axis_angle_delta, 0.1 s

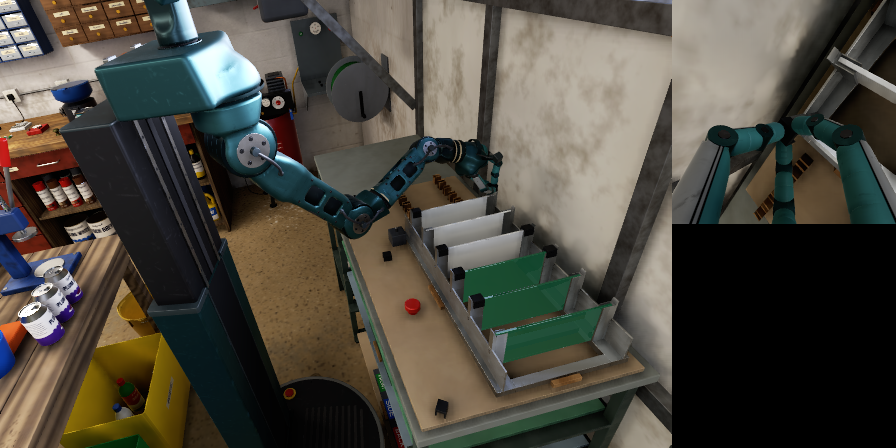R 640 324 166, 59 13 -80, -78 -17 -60, 13, tips 0 -9 148, 16 9 152, -15 9 152. Base. Camera 307 -666 766, -10 82 -57, 99 3 -14

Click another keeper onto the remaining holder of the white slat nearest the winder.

position: 0.0 0.0 -0.1; rotation: 0.10 -0.71 -0.70 0.1; gripper: 0.0; thumb: 0.0 0.1 -0.1; index: -1.4 -0.7 -0.7; middle: 1.3 -0.7 -0.7
base: 0.0 0.0 0.0
